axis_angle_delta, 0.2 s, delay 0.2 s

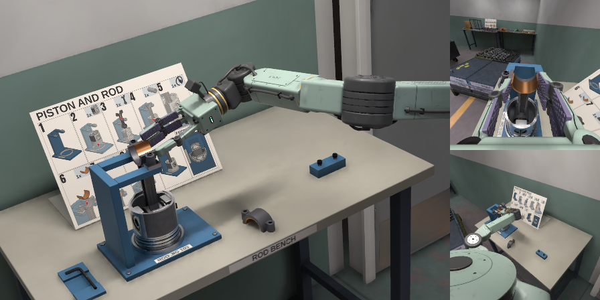R 844 406 1008, 41 87 -27, 91 -41 7, 49. Base. Camera -100 1444 1711, 52 -71 -47, -83 -54 -11

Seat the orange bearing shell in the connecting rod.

position: 0.0 -0.2 -0.1; rotation: 0.23 -0.68 0.69 0.1; gripper: 6.4
base: 0.0 0.0 0.0
